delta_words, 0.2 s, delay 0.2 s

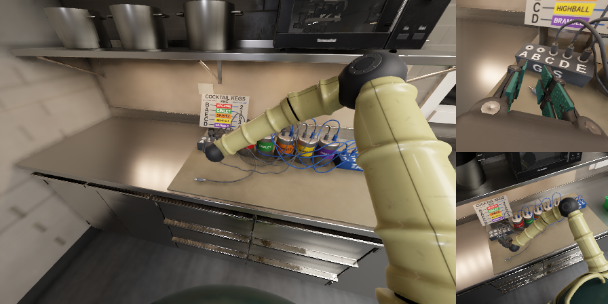R -105 474 696, -23 46 86, 94 32 9, 29. Base. Camera 604, 0 60 80, 100 0 0

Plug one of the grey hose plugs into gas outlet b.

R left 7 up 3 near 33 tipnear 17 cw 1 tipleft 5 open 9 B500500500
